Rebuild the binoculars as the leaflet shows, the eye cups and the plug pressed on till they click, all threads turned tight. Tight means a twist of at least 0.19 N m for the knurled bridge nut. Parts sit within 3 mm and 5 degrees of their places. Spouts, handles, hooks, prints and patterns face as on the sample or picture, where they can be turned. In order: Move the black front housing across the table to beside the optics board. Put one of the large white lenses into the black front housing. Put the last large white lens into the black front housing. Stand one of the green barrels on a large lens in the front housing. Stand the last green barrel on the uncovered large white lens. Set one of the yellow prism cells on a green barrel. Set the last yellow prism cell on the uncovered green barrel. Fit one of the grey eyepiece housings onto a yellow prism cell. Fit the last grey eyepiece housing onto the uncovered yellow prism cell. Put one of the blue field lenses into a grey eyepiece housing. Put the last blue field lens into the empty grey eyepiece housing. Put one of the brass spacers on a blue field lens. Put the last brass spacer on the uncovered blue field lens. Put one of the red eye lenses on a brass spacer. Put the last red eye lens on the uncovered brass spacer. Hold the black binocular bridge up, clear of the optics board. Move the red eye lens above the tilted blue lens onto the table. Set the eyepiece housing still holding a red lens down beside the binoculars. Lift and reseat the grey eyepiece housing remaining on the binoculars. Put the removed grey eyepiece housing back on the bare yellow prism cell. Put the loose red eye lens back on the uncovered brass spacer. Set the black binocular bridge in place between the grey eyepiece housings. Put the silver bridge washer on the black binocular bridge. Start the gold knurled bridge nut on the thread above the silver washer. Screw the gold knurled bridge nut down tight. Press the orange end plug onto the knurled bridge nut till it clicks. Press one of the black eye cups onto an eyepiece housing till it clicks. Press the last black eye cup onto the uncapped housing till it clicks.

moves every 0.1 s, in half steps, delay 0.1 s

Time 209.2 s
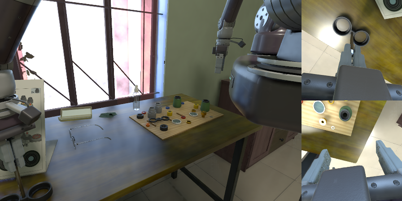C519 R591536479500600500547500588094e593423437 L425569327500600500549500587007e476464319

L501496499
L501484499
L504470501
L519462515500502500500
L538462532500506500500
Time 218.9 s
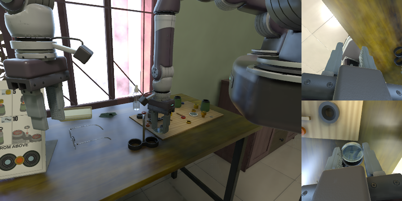C519 R510584401499600500576500435044e520458401 L449542328500600500522500597036e494432319

R489514479500522500500
R495516490
R497510497
R500504500
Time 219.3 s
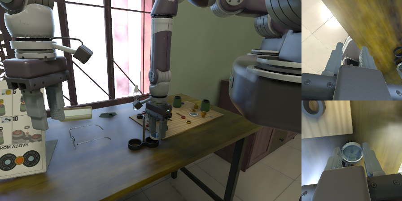C519 R508587397499600500567500426044e518460396 L449542329500600500522500597036e494432319

hold
hold
R497500497
R490500493
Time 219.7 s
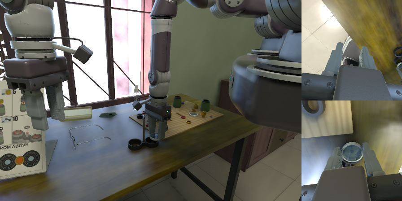C519 R507587397499600500567500426044e518461396 L449542329500600500522500597036e494432319

R486504492
R483506492
R490512496e503518494 Le507512498
R496510499501500499514
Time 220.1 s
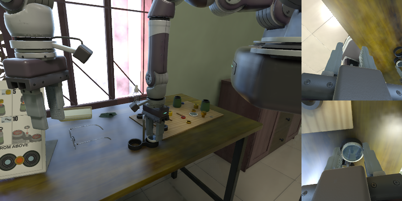C519 R505589395499600500567500426044e516462395 L448542329500600500522500597036e491430319

R501506501e508512497 Le513512498
R500498500
Re510506498 Le503508500
R500494500e511500500
